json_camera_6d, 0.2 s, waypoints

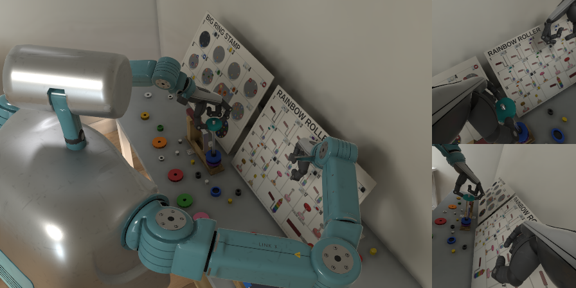R 201 66 1287, -32 63 71, 11 -72 69, 12, tips 17 28 106, 17 67 107, 6 43 74. L -5 -51 1428, 15 86 49, -87 35 -34, 26, tips 17 -18 107, 16 -75 107, 6 -44 63. Base. Camera 1975, 1 -69 -72
{"right": {"position": [0.201, 0.066, 1.287], "rotation": [-0.942, -0.295, -0.162, 0.106, -0.718, 0.688], "gripper": 0.012, "thumb": [0.017, 0.028, 0.106], "index": [0.017, 0.067, 0.107], "middle": [0.006, 0.043, 0.074]}, "left": {"position": [-0.005, -0.051, 1.428], "rotation": [0.464, 0.382, -0.799, -0.874, 0.345, -0.342], "gripper": 0.026, "thumb": [0.017, -0.018, 0.107], "index": [0.016, -0.075, 0.107], "middle": [0.006, -0.044, 0.063]}, "base": [0.000, 0.000, 0.000]}

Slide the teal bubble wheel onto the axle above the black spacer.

{"right": {"position": [0.201, 0.066, 1.288], "rotation": [-0.942, -0.295, -0.162, 0.106, -0.718, 0.688], "gripper": 0.011, "thumb": [0.017, 0.028, 0.106], "index": [0.017, 0.066, 0.107], "middle": [0.006, 0.043, 0.074]}, "left": {"position": [-0.006, -0.025, 1.456], "rotation": [0.464, 0.382, -0.799, -0.874, 0.346, -0.342], "gripper": 0.011, "thumb": [0.017, -0.022, 0.106], "index": [0.017, -0.070, 0.106], "middle": [0.006, -0.045, 0.063]}, "base": [0.000, 0.000, 0.000]}
